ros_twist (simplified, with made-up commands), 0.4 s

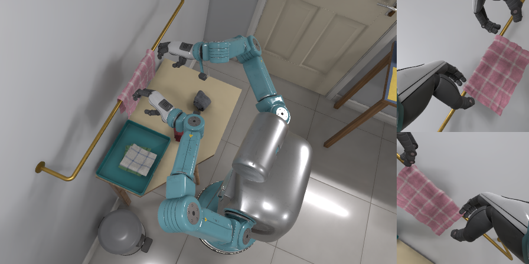R 545 -217 1280, 43 1 -90, 90 3 43, 46, tips 15 16 124, 21 77 126, 4 77 125. L 544 -13 1273, 70 4 -71, -68 33 -66, 45, tips 15 -17 124, 21 -77 125, 4 -77 126. Base. Camera 249 414 2213, 8 -40 -91, -92 -39 10

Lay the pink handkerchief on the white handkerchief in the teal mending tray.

right_twist: {linear: {x: 0.056, y: -0.003, z: 0.079}, angular: {x: 0.01, y: 0.04, z: -0.02}}
right_gripper: {position: 0.046}
right_thumb: {thumb_x: 0.000, thumb_y: 0.000, thumb_z: 0.000}
right_index: {index_x: 0.000, index_y: 0.000, index_z: 0.000}
right_middle: {middle_x: 0.000, middle_y: 0.000, middle_z: 0.000}
left_twist: {linear: {x: 0.054, y: -0.007, z: 0.090}, angular: {x: -0.21, y: 0.32, z: 0.33}}
left_gripper: {position: 0.046}
left_thumb: {thumb_x: 0.000, thumb_y: 0.000, thumb_z: 0.000}
left_index: {index_x: 0.000, index_y: 0.000, index_z: 0.000}
left_middle: {middle_x: 0.000, middle_y: 0.000, middle_z: 0.000}
cmd_vel: {linear: {x: 0.000, y: 0.000}, angular: {z: 0.000}}
